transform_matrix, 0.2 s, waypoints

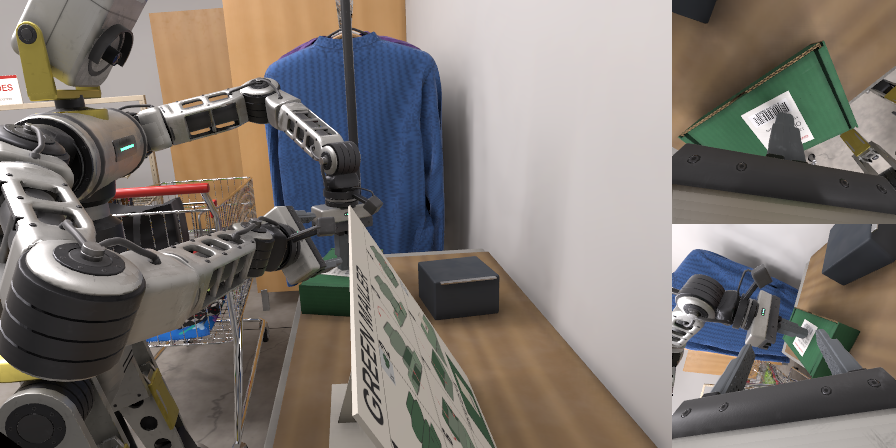R 411 -43 179, 53 81 -24, 39 -48 -78, 80. L 461 77 89, -4 1 -100, -93 -38 3, 0. Base. Camera 353 -833 423, 10 96 -27, 99 -13 -7
right matrix: 0.751 0.389 0.534 0.411 -0.326 -0.485 0.812 -0.043 0.574 -0.783 -0.238 0.179; gripper: 0.080
left matrix: 0.375 -0.926 -0.036 0.461 -0.927 -0.376 0.012 0.077 -0.025 0.028 -0.999 0.089; gripper: 0.000
base: 0.000 0.000 0.000

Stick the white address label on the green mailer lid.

right matrix: 0.751 0.389 0.533 0.411 -0.325 -0.485 0.812 -0.043 0.574 -0.783 -0.239 0.178
left matrix: 0.374 -0.927 -0.034 0.463 -0.927 -0.374 0.013 0.076 -0.025 0.027 -0.999 0.078
